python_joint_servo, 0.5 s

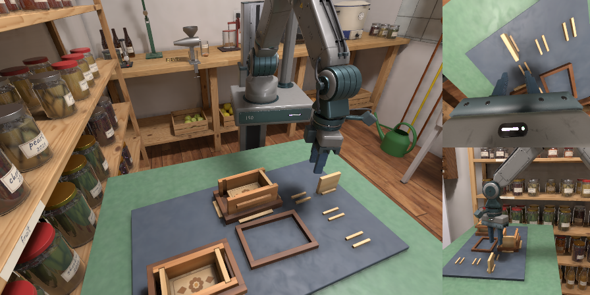R joints 1 34 9 101 -8 45 -69, 573 56 122, 0 -1 -100, 99 -14 0, 36. Torso joints 480. Base. Camera 1031 -204 516, -82 1 -57, 4 100 -5
arm.servo_j([0.010, 0.592, 0.163, 1.770, -0.142, 0.792, -1.208])
arm.gripper.move(0.036)
torso.move(0.480)
base.move(0.000, 0.000, 0.000)

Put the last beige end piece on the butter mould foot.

arm.servo_j([-0.009, 0.634, 0.273, 1.757, -0.237, 0.775, -1.467])
